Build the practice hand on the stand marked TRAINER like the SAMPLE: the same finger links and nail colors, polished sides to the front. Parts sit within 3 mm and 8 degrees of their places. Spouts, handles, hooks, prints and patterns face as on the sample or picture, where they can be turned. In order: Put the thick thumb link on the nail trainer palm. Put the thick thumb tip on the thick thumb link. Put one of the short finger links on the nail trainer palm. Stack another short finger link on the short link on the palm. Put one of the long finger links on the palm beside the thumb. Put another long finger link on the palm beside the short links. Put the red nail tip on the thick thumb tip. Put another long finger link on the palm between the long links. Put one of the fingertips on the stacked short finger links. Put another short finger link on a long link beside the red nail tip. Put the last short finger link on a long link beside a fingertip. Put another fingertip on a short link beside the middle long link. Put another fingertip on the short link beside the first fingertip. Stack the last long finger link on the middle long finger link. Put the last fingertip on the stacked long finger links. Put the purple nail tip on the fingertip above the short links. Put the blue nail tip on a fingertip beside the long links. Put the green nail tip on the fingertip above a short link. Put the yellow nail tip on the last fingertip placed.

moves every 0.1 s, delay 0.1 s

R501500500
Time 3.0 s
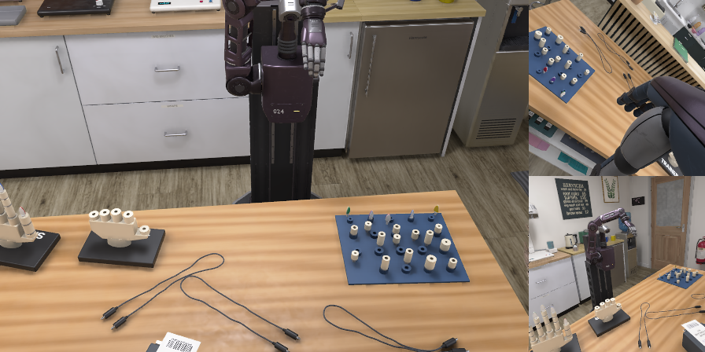C539 R535664569500600500504500400080t513490603i518589604m503590605r489590602l476588586e482643630

hold
Ri501500500r500491501l500498501
Rm501500500r500464495l502480506
Ri502500500m502500500r502446473l505455497
Rr502456456l506448473
Rl503467461
Rl502489470
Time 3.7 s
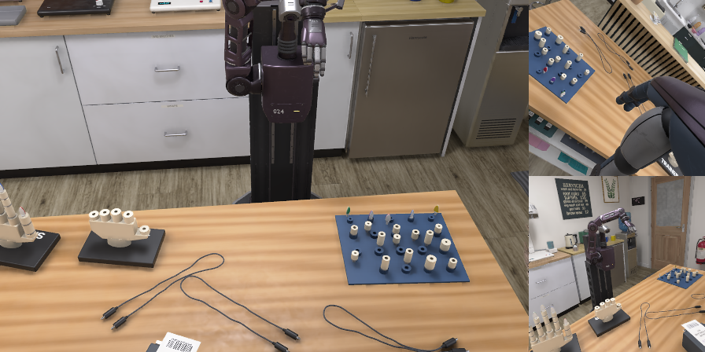C539 R535664569500600500504500400080t513490603i520589604m505590605r491536578l481543583e482643630

Rl500500486
Rr500501496l501500495
R501498500l500501497
R501493500r500501497l500500499e500493500
R501486500l500500499e500486500
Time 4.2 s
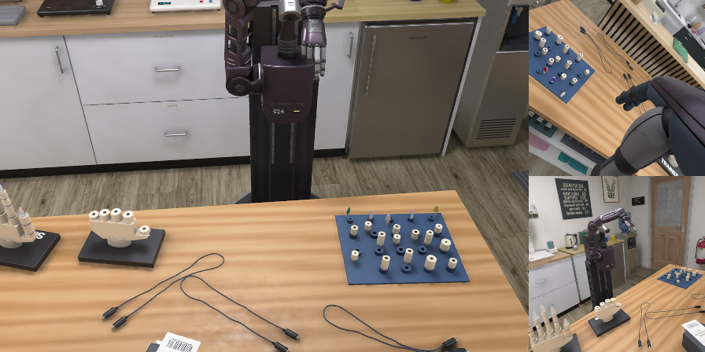C539 R535664569500600500504500400080t513489603i520589604m505590605r491534557l482532551e482643630

R501479501e500478500
R501473501e501476500
R501470501e503475501
R501472500e503476501
R501474500e502476501
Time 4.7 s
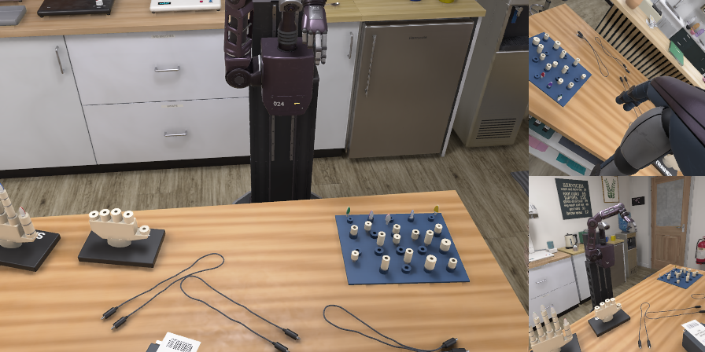C539 R535654569500600500504500400080t513489603i520589604m505590605r491534556l482532550e483634630

R501476500e500476500
R500476500e499475500
R500477500e499476500
R501477500e500476500
R501477501e499476499
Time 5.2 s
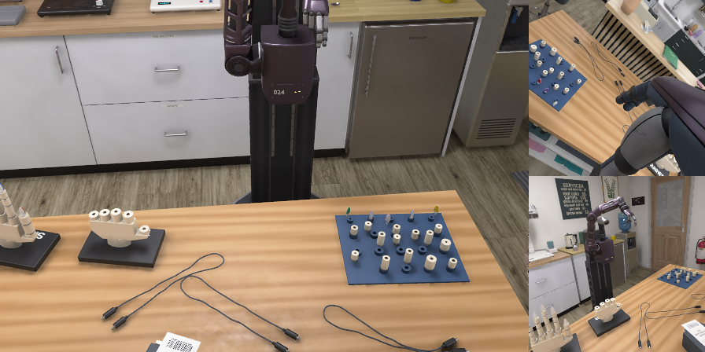C539 R535642568500600500504500400080t513489603i520589604m505590605r491534556l482532550e483623630

R501475501e500475500
R501475500e500475500
R501475500e501475500
R501479500e498476499
R501484500e496476500
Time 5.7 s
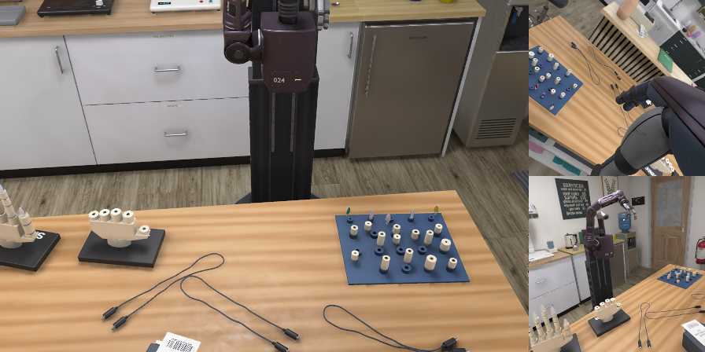C539 R535631569500600500504500400080t513489603i520589604m505590605r491534556l482532550e483612630

R501491500e497484500
R501496500
hold
hold
hold
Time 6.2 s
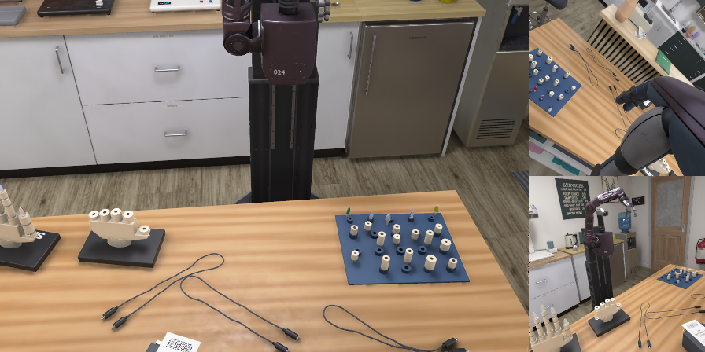C539 R535626569500600500504500400080t513489603i520589604m505590605r491534556l482532550e482605630

hold
B503502500
B511508502
B521515503
B532523505
B540529506
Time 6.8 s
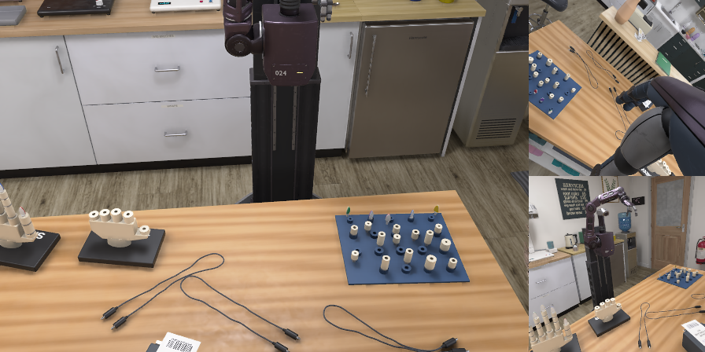C539 R538626566501600499504499400080t513489603i520589604m505590605r491534556l482532550e486605626

B547535507
B551537507
B555540508
B556541508
B555540508
